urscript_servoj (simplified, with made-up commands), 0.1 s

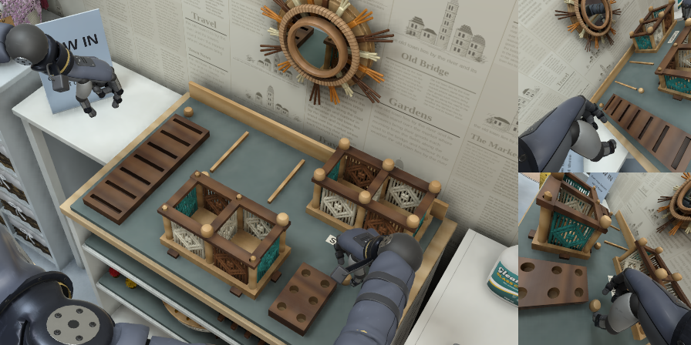R joints 68 54 -79 71 113 -57 -61, 592 -308 858, 0 0 -100, 41 91 0, 22, tips 15 21 124, 15 73 126, 6 43 74, -10 40 66, -21 39 60. L joints 97 75 -94 129 68 -63 45, 468 258 1017, 0 0 -100, -97 26 0, 21, tips 15 -22 125, 15 -72 126, 6 -43 74, -10 -40 66, -21 -39 60. Torso joints 691. Base. Camera -23 -618 1931, 48 43 -76, 68 -74 1
right: servoj([1.1848, 0.9393, -1.3810, 1.2425, 1.9641, -0.9992, -1.0719])
right: rq_move(196)
right: set_thumb([0.015, 0.021, 0.124])
right: set_index([0.015, 0.073, 0.126])
right: set_middle([0.006, 0.043, 0.074])
right: set_ring([-0.010, 0.040, 0.066])
right: set_little([-0.021, 0.039, 0.060])
left: servoj([1.7003, 1.3126, -1.6362, 2.2568, 1.1955, -1.1057, 0.7789])
left: rq_move(200)
left: set_thumb([0.015, -0.022, 0.125])
left: set_index([0.015, -0.072, 0.126])
left: set_middle([0.006, -0.043, 0.074])
left: set_ring([-0.010, -0.040, 0.066])
left: set_little([-0.021, -0.039, 0.060])
set_torso([0.691])
set_base([0.000, 0.000, 0.0000])

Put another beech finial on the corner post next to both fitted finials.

right: servoj([1.1808, 0.9367, -1.3805, 1.2382, 1.9642, -0.9970, -1.0756])
left: set_thumb([0.015, -0.021, 0.125])
left: set_middle([0.006, -0.044, 0.074])
set_base([0.000, 0.000, 0.0001])
